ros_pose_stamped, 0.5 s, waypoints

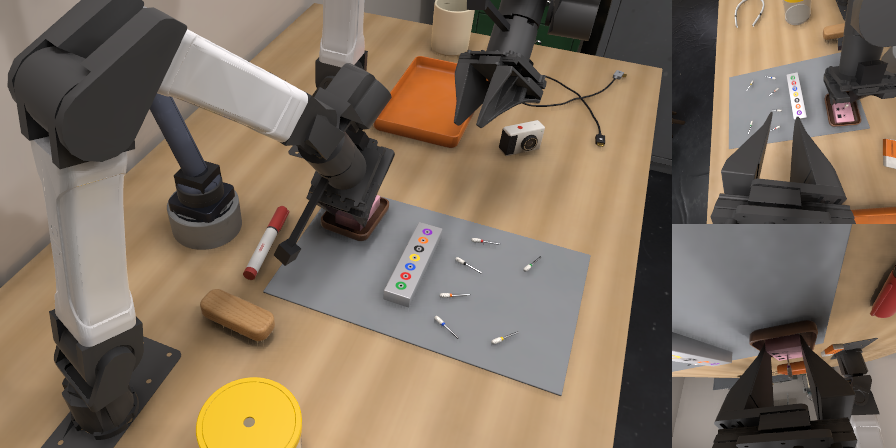R 191 80 22, 5 59 -81, -100 9 0, 39. L 323 148 182, 1 -74 -67, -92 27 -30, 30. Camera 443 -536 625, -30 67 -68, 91 41 0
right_pose: {position: {x: 0.1905, y: 0.0795, z: 0.0216}, orientation: {x: -0.642, y: 0.700, z: 0.212, w: 0.229}}
right_gripper: {position: 0.0393}
left_pose: {position: {x: 0.3229, y: 0.1481, z: 0.1821}, orientation: {x: 0.501, y: -0.765, z: 0.341, w: 0.219}}
left_gripper: {position: 0.0295}

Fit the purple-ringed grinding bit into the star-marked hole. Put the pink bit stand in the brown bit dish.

right_pose: {position: {x: 0.1903, y: 0.0789, z: 0.0206}, orientation: {x: -0.642, y: 0.700, z: 0.211, w: 0.228}}
right_gripper: {position: 0.0543}
left_pose: {position: {x: 0.3227, y: 0.1481, z: 0.1822}, orientation: {x: 0.501, y: -0.765, z: 0.341, w: 0.218}}
